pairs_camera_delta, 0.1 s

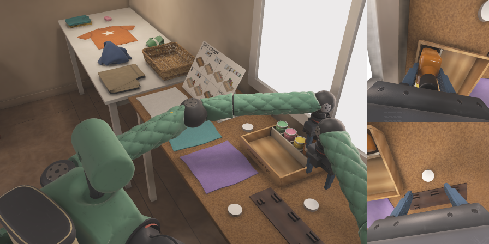R 479 198 1233, 4 81 59, 44 51 -74, 79. L 541 93 1438, 5 81 59, -91 27 -30, 46. Base. Camera 1057, -4 -81 -59

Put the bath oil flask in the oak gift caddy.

R: position x=+0 y=+0 z=+0 | L: position x=+0 y=+4 z=+3 grip=-10 | base forward=+0 left=+0 turn_left=+0.0
